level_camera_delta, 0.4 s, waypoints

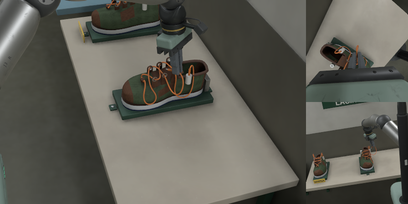R 106 744 948, 15 98 -12, -55 -2 -84, 5. Camera 932, 3 68 74, 100 -5 0

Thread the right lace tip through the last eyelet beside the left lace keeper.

R488502535496577493495
